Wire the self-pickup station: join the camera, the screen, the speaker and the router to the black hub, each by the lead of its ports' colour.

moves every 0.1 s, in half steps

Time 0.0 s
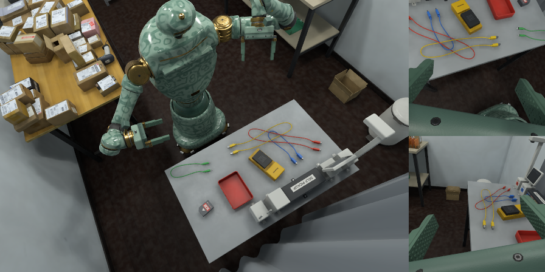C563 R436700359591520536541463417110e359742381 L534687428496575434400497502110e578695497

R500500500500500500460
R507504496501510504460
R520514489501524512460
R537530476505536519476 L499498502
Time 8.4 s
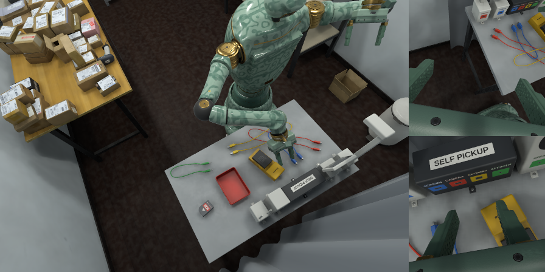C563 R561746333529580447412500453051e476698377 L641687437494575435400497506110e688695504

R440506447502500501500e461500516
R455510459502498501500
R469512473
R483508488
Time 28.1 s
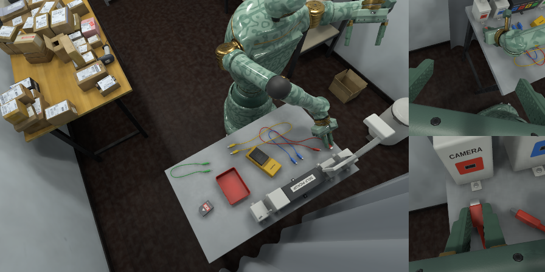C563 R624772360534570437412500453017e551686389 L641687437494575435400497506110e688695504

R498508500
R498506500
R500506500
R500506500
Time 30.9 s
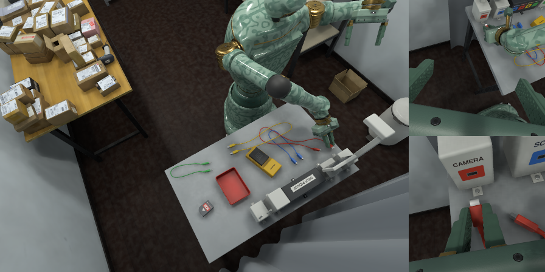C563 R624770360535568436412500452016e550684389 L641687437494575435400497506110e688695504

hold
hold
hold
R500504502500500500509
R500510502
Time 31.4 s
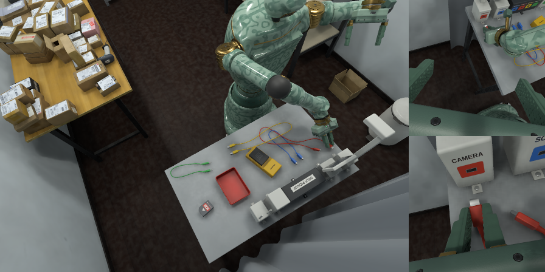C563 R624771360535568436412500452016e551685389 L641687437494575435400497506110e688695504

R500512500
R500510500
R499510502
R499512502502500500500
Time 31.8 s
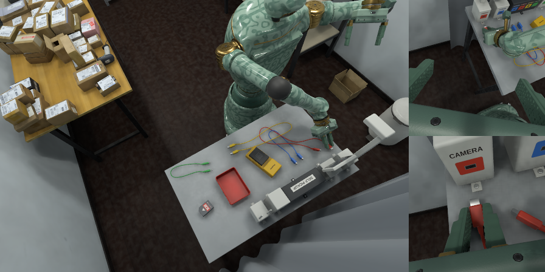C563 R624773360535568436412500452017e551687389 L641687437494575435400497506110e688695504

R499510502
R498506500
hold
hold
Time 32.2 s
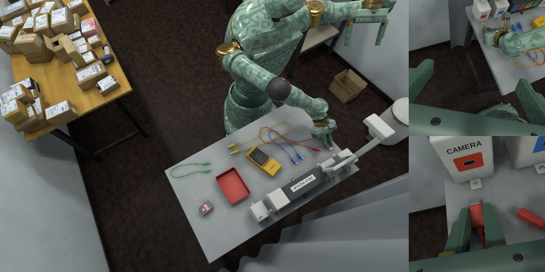C563 R624774360535569436412500452017e551688389 L641687437494575435400497506110e688695504

hold
R500500500500500500490
hold
hold
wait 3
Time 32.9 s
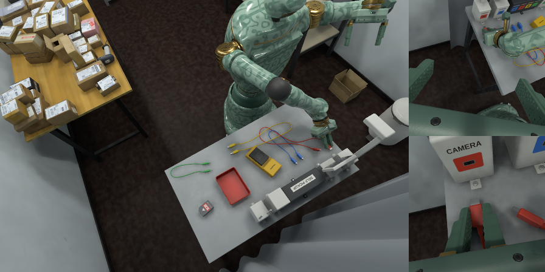C563 R624774360535569436412500453016e551688389 L641687437494575435400497506110e688695504

R499474502e499476504
R499448502e489452505
R496434499498500499500
R495440495
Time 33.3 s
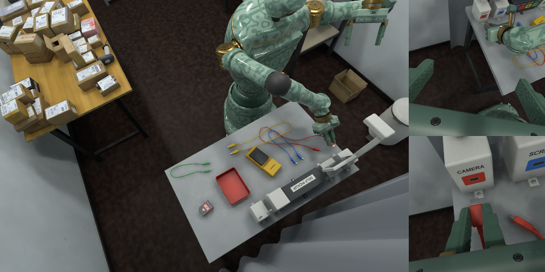C563 R623763360535568435412500452016e549680390 L641687437494575435400497506110e688695504

R503474485498500499500
R511510477
R508514482
hold
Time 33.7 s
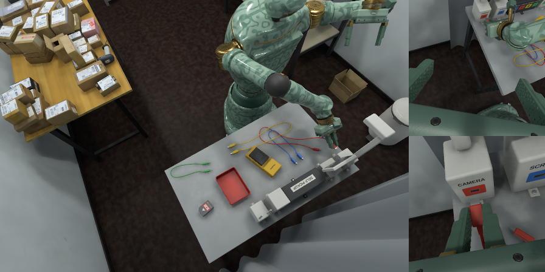C563 R625763356536567435412500452016e549681389 L642687437494576435400497506110e688695504

R498498500
hold
hold
hold
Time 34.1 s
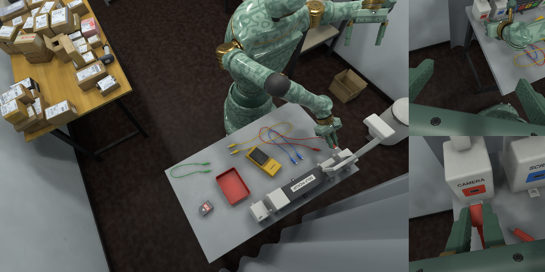C563 R625763356536567435412500452016e549681389 L641687437494575435400497506110e688695504

R505506488
R513510476498498500500
R513508476
R508500484
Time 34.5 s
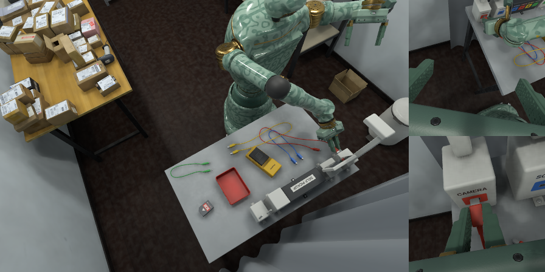C563 R627765352536567435413500451016e549684389 L641687437494576435400497506110e688695504

R502498493
R501498496500500498500
hold
hold
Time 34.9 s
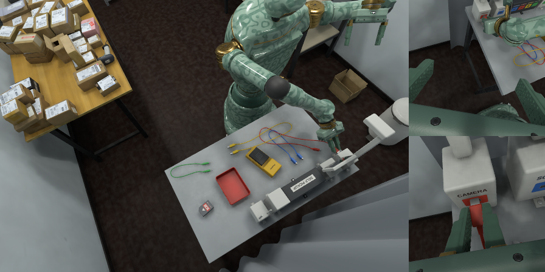C563 R627765352536567435413500451016e549685389 L641687437494575435400497506110e688695504

R504498491
R507498486
R511498477
R513498470
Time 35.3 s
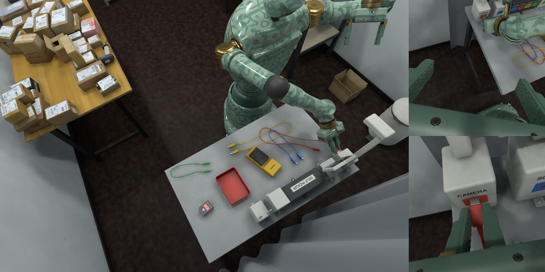C563 R627765352536568436413500451016e549685389 L641687438494575434400497506110e688695504

R515498470e499520494
R513498470e496520493
R509498477
R504498485
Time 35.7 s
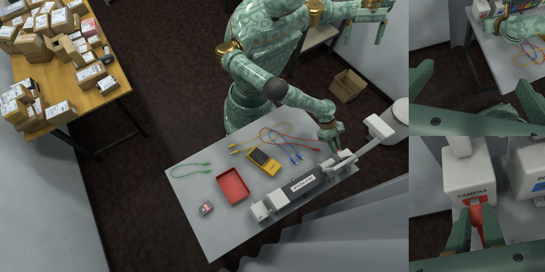C563 R627765352536568436413500451016e548686388 L641687438494575435400497506110e688695505

R505498486
hold
hold
R502500491488500493500
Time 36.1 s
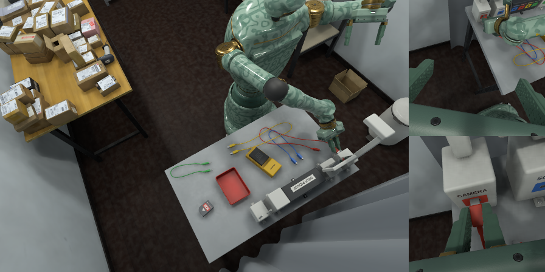C563 R627765352537566435413500451016e548686387 L641687438494575435400497506110e688695504

R501502494483500490500
R503502489488500493500
R508500482
R512498474
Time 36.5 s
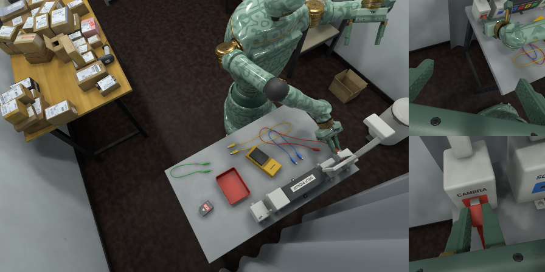C563 R627765352539561431413501451016e549687388 L641687438494575434400497506110e688695504

R515498468
R516498465
R515498468
R509498477
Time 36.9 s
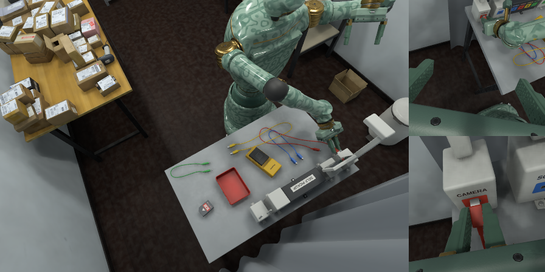C563 R627766351539562431413500451016e549688388 L641687438494575434400497506110e688695504

R504496485
R503496487
hold
R505496486
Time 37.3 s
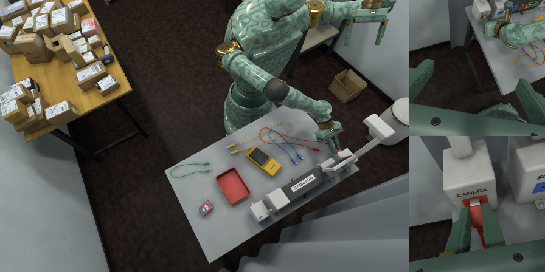C563 R627766351539561431413501451016e549688387 L641687437494575435400497506110e688695504

R505496486498500499500
hold
R505496486500500500500
R502494491510500506500
R501494494517500510500
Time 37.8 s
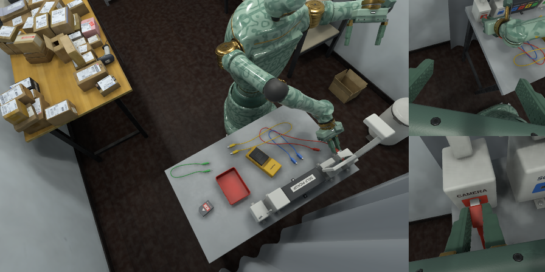C563 R627765351537567435413500451016e548687387 L641687437494575435400497506110e688695504

R503494489512500507500
R509496479
R514496472
R518496463
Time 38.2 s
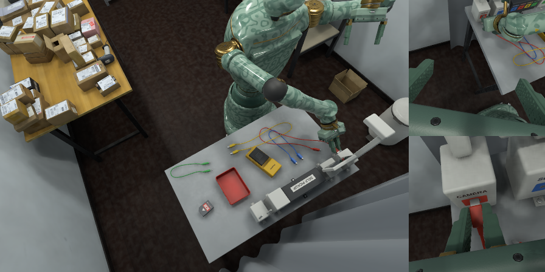C563 R627765352534572439413500451016e548687387 L641687438494575434400497506110e688695504

R518496463
Re507504504
R510496475
R506494484
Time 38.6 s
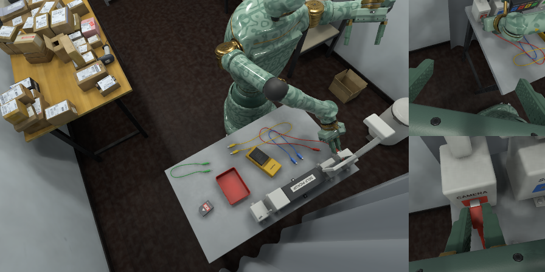C563 R627765351534571439413500451016e548687387 L641687438494575435400497506110e688695504

R505494486
hold
hold
hold
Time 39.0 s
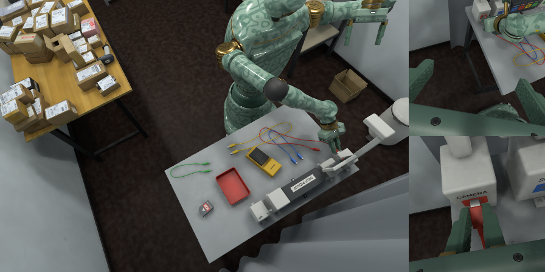C563 R627765351534571438413500451016e548686387 L641687437494575435400497506110e688695504

R500488498490500494500
R494484510485500491500
R493492512490500494500
R496496507497500497500
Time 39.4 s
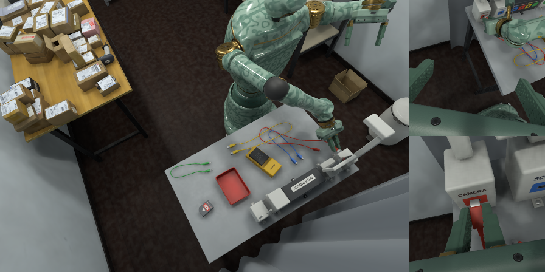C563 R626764353537565434413500451016e548684387 L641687437494575435400497506110e688695504

hold
hold
R494508518503502503500
R488520534505502505500
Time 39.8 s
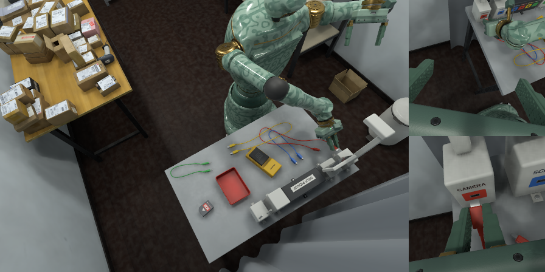C563 R626765355536566435412500452016e548684388 L641687437494576435400497506110e688695504

R489530531505502505500
R495534520505502505500
R498530511505500503500
R499524504502500501500
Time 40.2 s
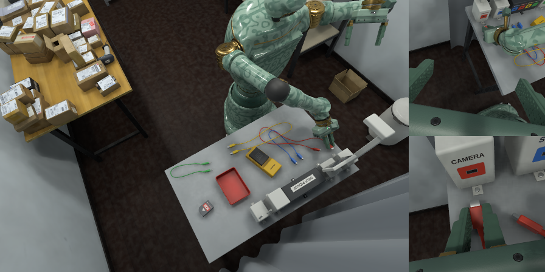C563 R625772359534570437412500452016e549688388 L641687437494576435400497506110e688695504

R499512502
hold
hold
R500498500
R500498500500500500510
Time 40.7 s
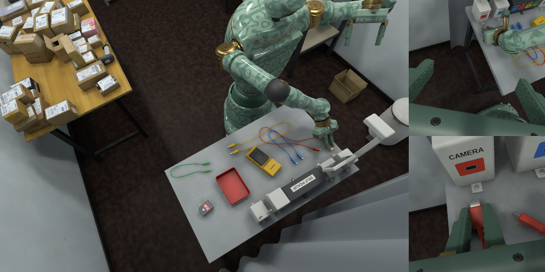C563 R625773359534570437412499453016e550689388 L641687437494575435400497506110e688695504

R500498500500500500503
hold
R497500505
R496500507
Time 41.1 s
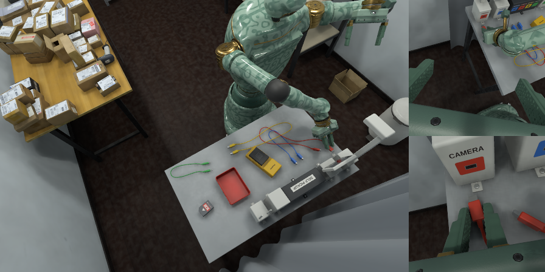C563 R624773360534570437412499452019e550689388 L641687437494575435400497506110e688695504

hold
hold
hold
R503500495
R507500488500500498500
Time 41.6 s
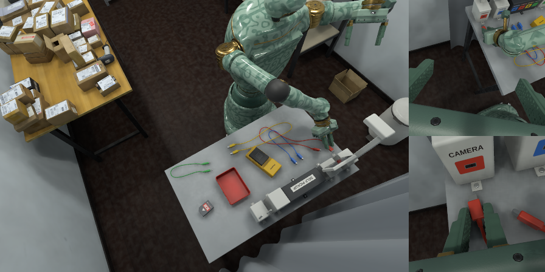C563 R624773359534570437412499453019e550689388 L641687437494575435400497506110e688695504

hold
R501500498
R500502500
R500504500
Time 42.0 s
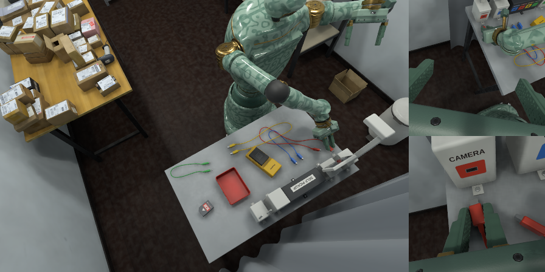C563 R625773358534569437412500453019e550690388 L641687437494575435400497506110e688695504

R499506502e503498503
R499506502
hold
hold
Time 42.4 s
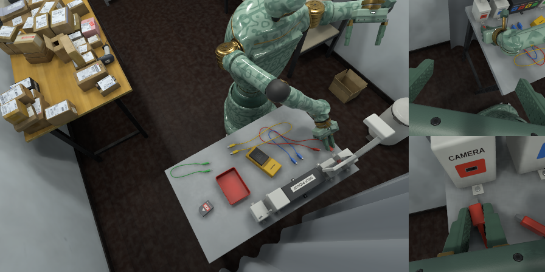C563 R625774358535569436412500453019e551690388 L641687437494575435400497506110e688695504

R499506502502500501481
hold
hold
hold
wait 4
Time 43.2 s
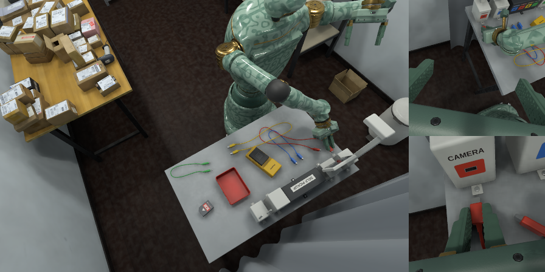C563 R625774358534569436412500453016e551690388 L641687437494575435400497506110e688695504

R499480504
R496452507500498500500
R490430509498498499500
R486434510497498497500
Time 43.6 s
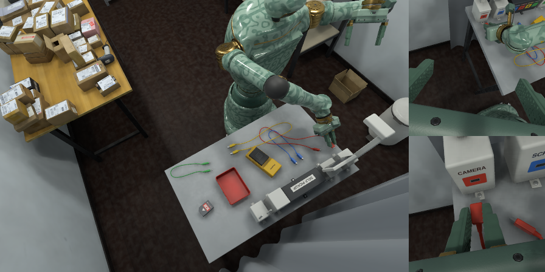C563 R624763360536568436413500451016e548683388 L641687437494575435400497506110e688695504

R495470495498500499500
R505510480498500499500
R506518482
R502506493
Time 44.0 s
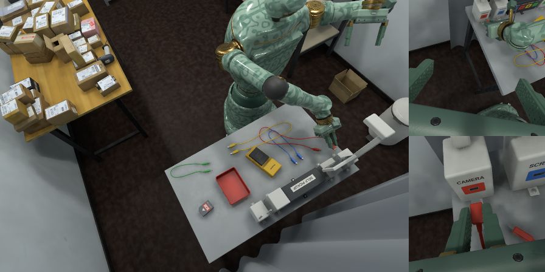C563 R624764356536567436413501451016e547683387 L642687437494576435400497506110e688695504

hold
hold
hold
hold
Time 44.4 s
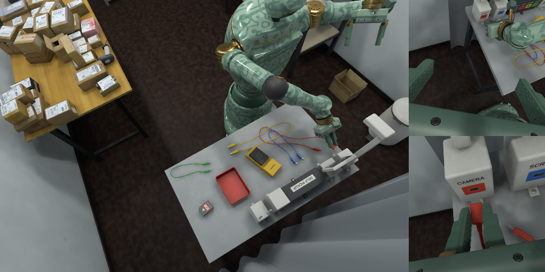C563 R624763357536567436413501451016e547683387 L641687437494575435400497506110e688695504

R505504488498498500500e507506502
R511510477499496502500e509514502
R511508479500496502500
R507502486
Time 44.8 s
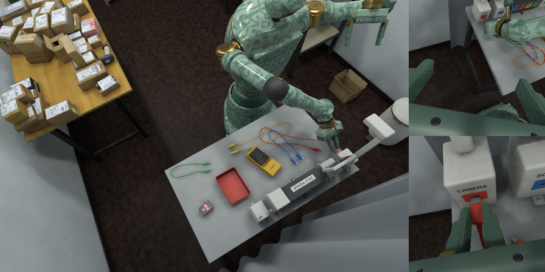C563 R627765353537567436414499449016e548685387 L641687437494576435400497506110e688695504

R502498493
hold
hold
R504498491498500499500
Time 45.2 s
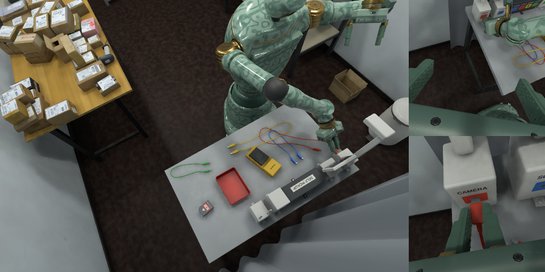C563 R627765352537568436414500449016e548685387 L641687437494575435400497506110e688695504

R508498484
R511498477498502499500
R514498474
R512498474
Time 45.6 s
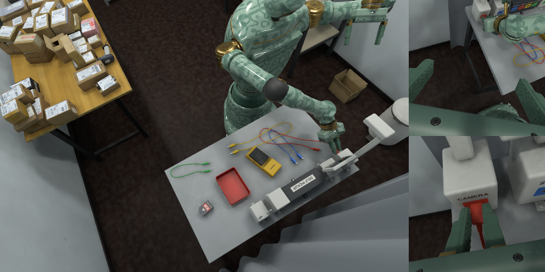C563 R628765351536568436413500450016e548687387 L641687438494575435400497506110e688695504

hold
R503498489
R499498496
R500498498
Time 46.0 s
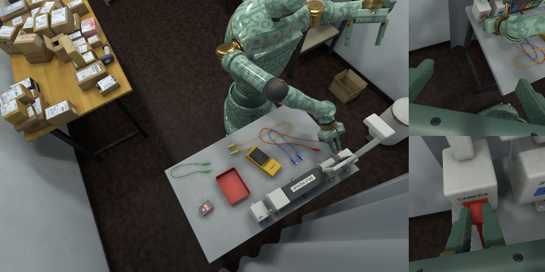C563 R628765351537567436413500450016e548686387 L642687437494576435400497506110e688695504

hold
hold
hold
R498498500
R497498503
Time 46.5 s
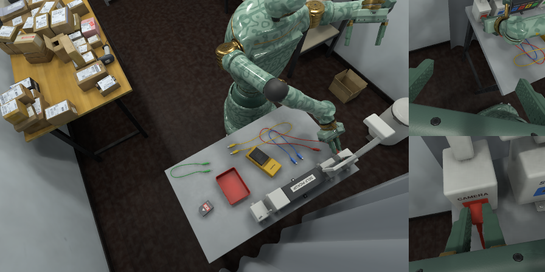C563 R628765351537567436414500450016e548686387 L641687437494575435400497506110e688695504

R497498505
hold
hold
R499498502
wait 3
R498498500
hold
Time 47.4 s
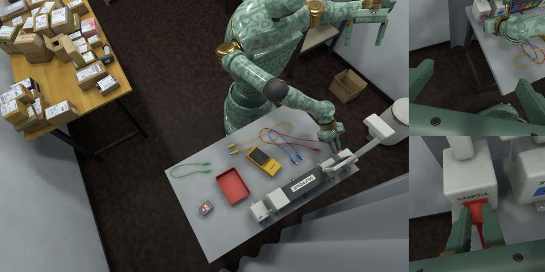C563 R628765351537567435414500450016e548687387 L641687437494575435400497506110e688695504

hold
hold
R498498500500500500524
hold
hold
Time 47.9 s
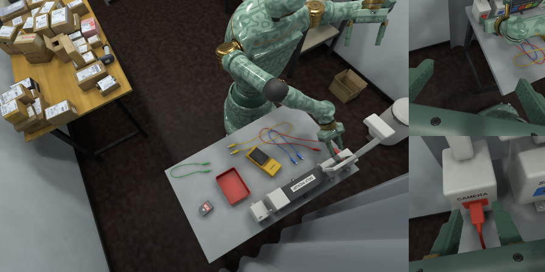C563 R628765351537567436414500450040e548687387 L641687437494575435400497506110e688695504

hold
R499494504
R492478518
R483460531
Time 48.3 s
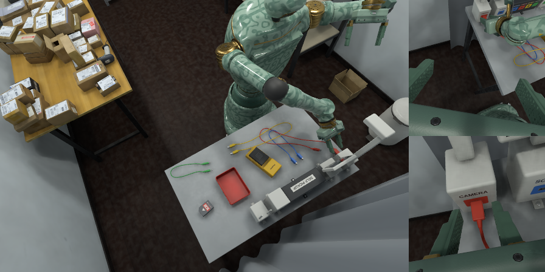C563 R626762353537567435414500450040e547684387 L641687437494576435400497506110e688695504

R477442541
R476434545
R475432543
R479438540e479442513
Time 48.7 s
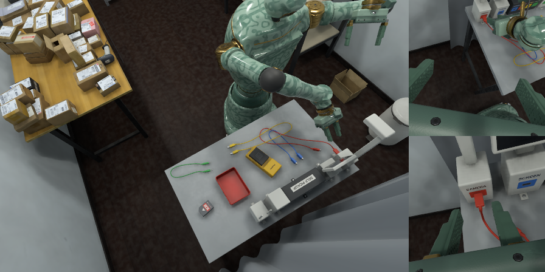C563 R621748362538566435414500450040e542672388 L641687437494575435400497506110e688695504

R483450533500500500500e485454514
R487464524e488470509
R493480512e491480506
hold
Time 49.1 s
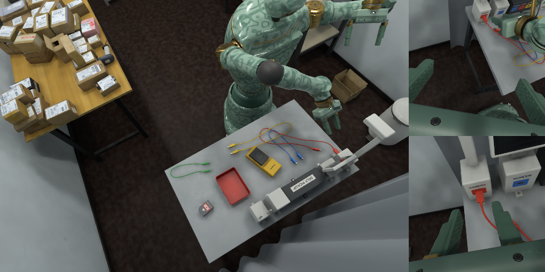C563 R619742366538566435414500450040e539664391 L641687437494575435400497506110e688695504

hold
hold
hold
R499502504502498501500
R498510511505496503500
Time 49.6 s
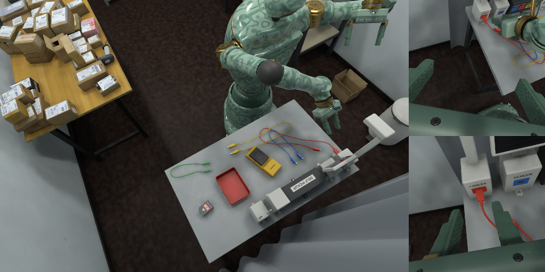C563 R619742367538568437414500449040e539664391 L641687437494575435400497506110e688695504

R499518521510492506500
R499526531516486508500
R498532544523482509500e491510490
R499538556527478510500e491510490
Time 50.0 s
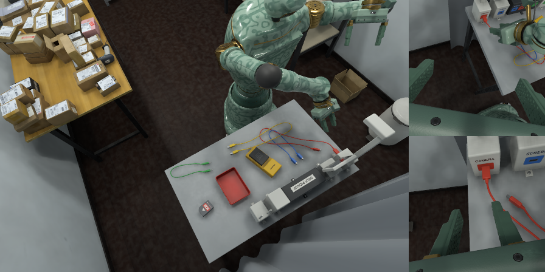C563 R619749375539578451420502439040e538666389 L641687437494575435400497506110e688695504

R500538568531472509500e488514486
R503534582534468506500e485522481
R506526593539464501500e483522481
R511516602544460493500e480526478
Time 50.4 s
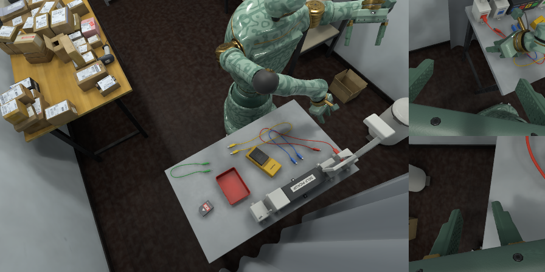C563 R620756393545588485438519424040e535670385 L641687437494575435400497506110e688695504

R516500607544460485500e478530477
R520480606544462477500e473532476
R525458601543464467500e469534475
R531438585541470457500e470536477
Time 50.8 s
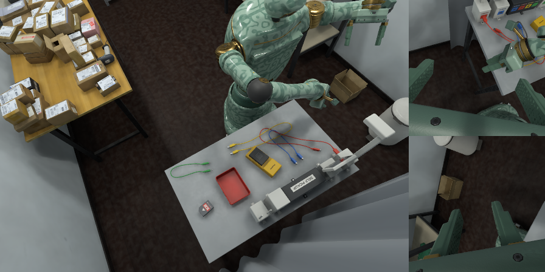C563 R625750416561575527468554422040e530676381 L641687437494575435400497506110e688695504

R535422566539478447500e468538477
R537408540533490441500e466544477
R535398510526504438500e464550478
R531398476518518440500e460550479
